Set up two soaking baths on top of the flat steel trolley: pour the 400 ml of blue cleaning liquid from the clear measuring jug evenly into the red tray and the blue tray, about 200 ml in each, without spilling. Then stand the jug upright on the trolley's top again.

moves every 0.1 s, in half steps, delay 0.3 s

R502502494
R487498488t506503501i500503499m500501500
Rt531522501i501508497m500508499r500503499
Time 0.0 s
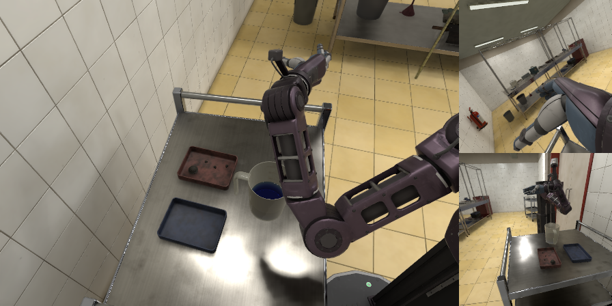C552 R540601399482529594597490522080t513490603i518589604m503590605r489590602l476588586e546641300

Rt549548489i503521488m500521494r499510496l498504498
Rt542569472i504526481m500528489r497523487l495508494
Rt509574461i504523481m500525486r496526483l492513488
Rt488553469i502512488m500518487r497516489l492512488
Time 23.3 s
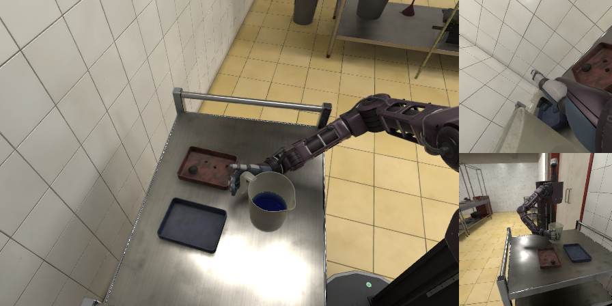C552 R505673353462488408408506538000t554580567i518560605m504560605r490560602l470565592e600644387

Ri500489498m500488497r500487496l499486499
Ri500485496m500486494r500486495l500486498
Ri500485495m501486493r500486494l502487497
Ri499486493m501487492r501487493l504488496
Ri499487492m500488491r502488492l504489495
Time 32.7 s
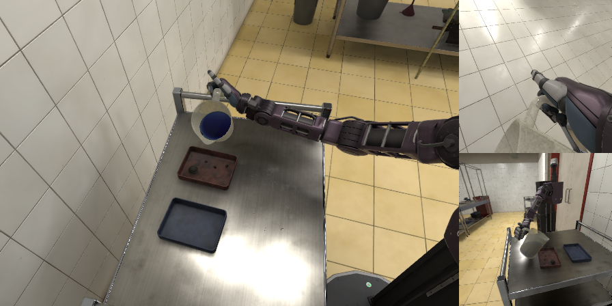C552 R477650424402505480480455587000t554580567i516530559m505532556r493527554l486525555e585655374

R487440433513494512500
R487438431m501503497
R487434431509488514500
R485434429
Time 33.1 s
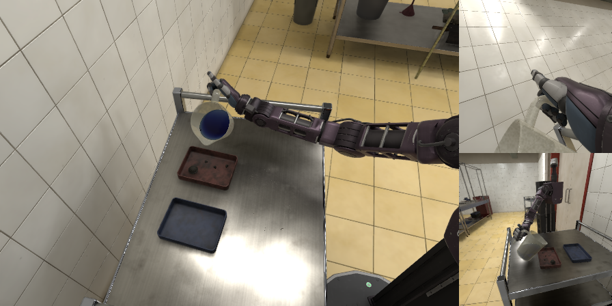C552 R476652426401508486484448584000t554580567i516530559m504531555r493527554l486525555e583655373

hold
hold
R486434428
hold
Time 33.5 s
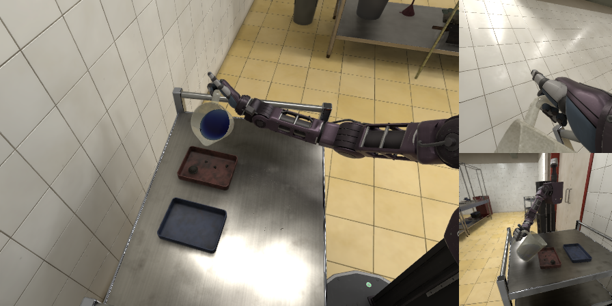C552 R477652426401508487485446583000t554580567i516530559m504531555r493527554l486525555e582656372

hold
hold
hold
hold
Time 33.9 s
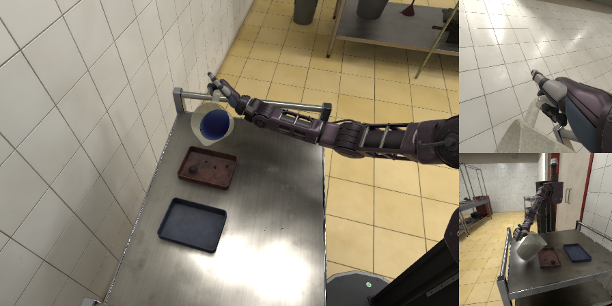C552 R477652426401508487485446583000t554580567i516530559m504531555r493527554l486525555e583656372

R487432426
hold
hold
hold
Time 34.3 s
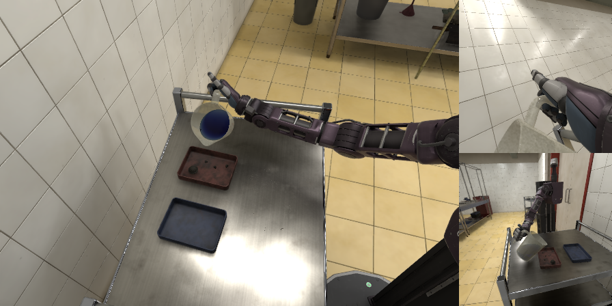C552 R477652426401508487485446583000t554580567i516530559m504531555r493527554l486525555e583656372

R485436429508488513500
R486436428509488512500
R485436427512488511500
R486436425512488511500
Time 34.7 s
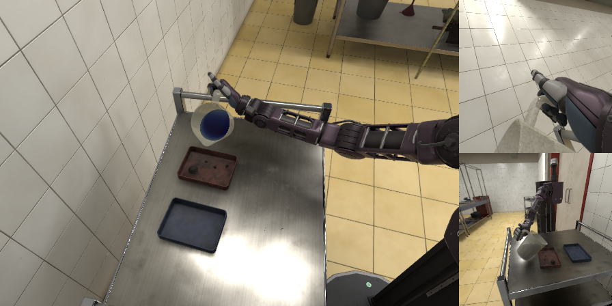C552 R477652425401508487485446583000t554580567i516530559m504531555r493527554l486525555e583656372

R486438425514488511500
R486438425514488511500
R485438427514488511500
R486438428513488512500
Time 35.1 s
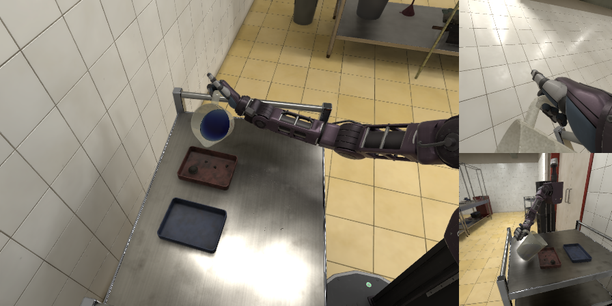C552 R476652424401509487484443581000t554580567i516530559m504531555r493527554l486525555e583656372

R486438428513488512500
R487436426513488512500
R486434425512488511500
R487436426511488513500
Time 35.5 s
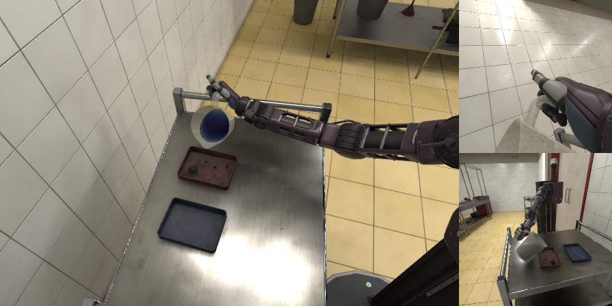C552 R476653423401511488483439577000t554580567i516530559m504531555r493527554l486525555e583656372

R486436428
R486436428508486513500
R485434429509486512500
R488436429509488512500
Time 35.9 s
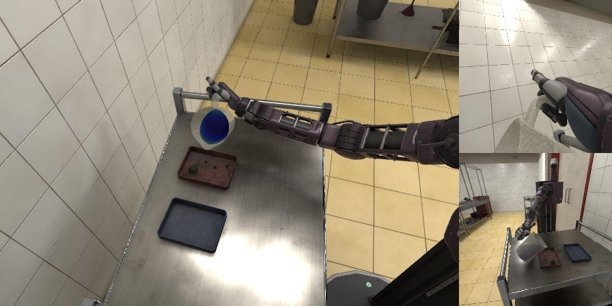C552 R476653423401513489483435574000t554580567i516530559m504531555r493527554l486525555e583656372

R488436429508488513500
R488436429508488513500
R487436431
R487434431508488513500m500504498
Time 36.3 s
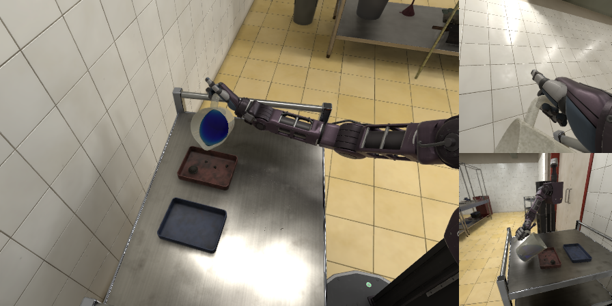C552 R476653422402514489482434573000t554580567i516530559m504531555r493527554l486525555e583656372

R488434429
R488434429508486513500m501504499
R488436429508486513500
R488436429
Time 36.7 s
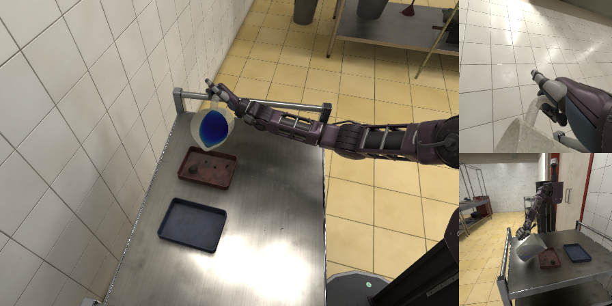C552 R476653422402515490482432571000t554580567i516530559m504532555r493527554l486525555e583656372

R488436429508488513500
R488434429
R488434429508488513500
R488434429
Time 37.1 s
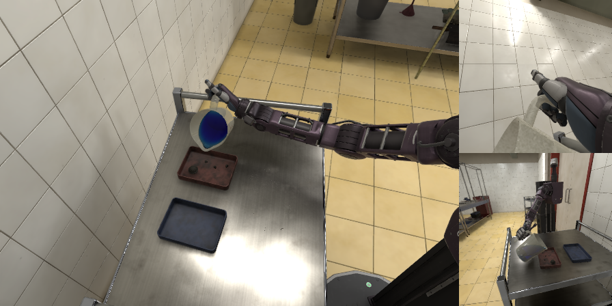C552 R476654421402516489481431570000t554580567i516530559m505532556r493527554l486525555e583656372

R487436431508488513500
R487436431
R487436431508488513500
R489436430
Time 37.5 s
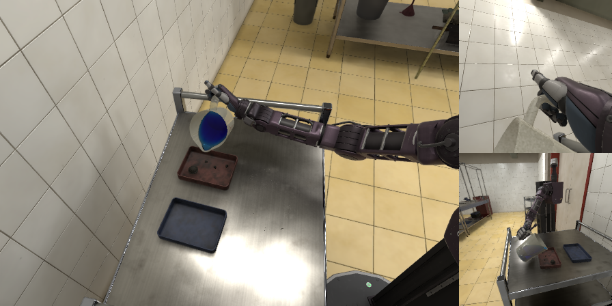C552 R476654420402516490481430569000t554580567i516530559m505532556r493527554l486525555e583657371

R488436432508488513500
R488436432
R488436432508488513500
hold
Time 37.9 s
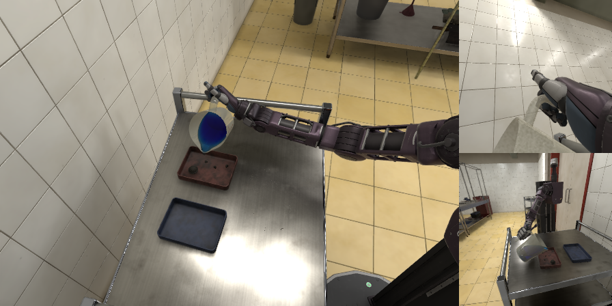C552 R475654420402517491481428567000t554580567i516530559m505532556r493527554l486525555e583657371

R490436433
R489436434507486515500
R489436434
hold
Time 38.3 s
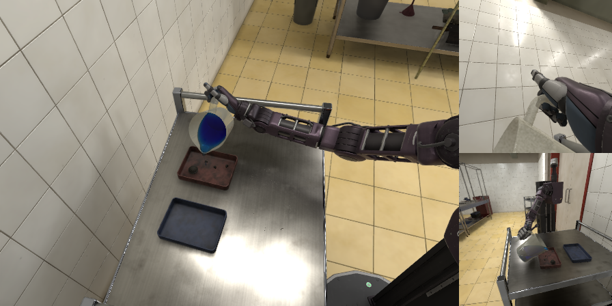C552 R475654419402517491481427566000t554580567i516530559m505532556r493527554l486525555e583657371

hold
R490436433503488512500
hold
hold
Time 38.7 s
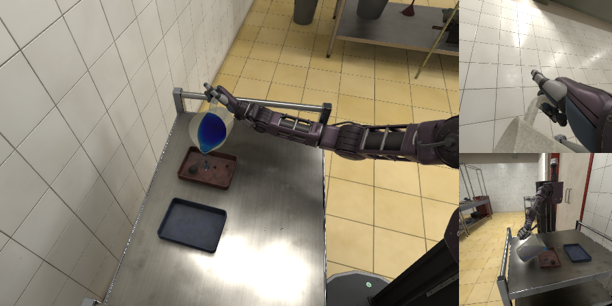C552 R475654419402517491481427565000t554580567i516530559m505532556r493527554l486525555e583657371

hold
hold
hold
hold
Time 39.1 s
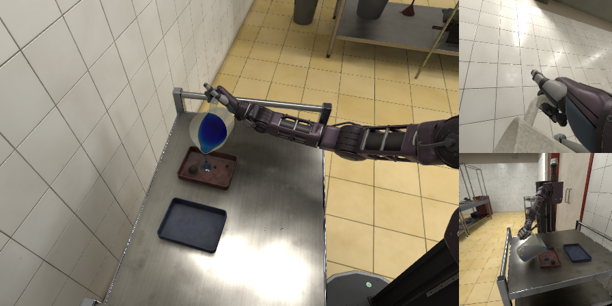C552 R475654419402518491481427565000t554580567i516530559m505532556r493527554l486525555e583657371

R489436434505488514500
hold
R489436437
hold
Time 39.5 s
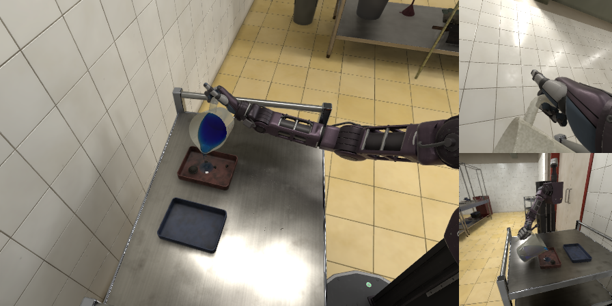C552 R475654419402518491481427565000t554580567i516530559m505532556r493527554l486525555e583657371

hold
hold
hold
hold
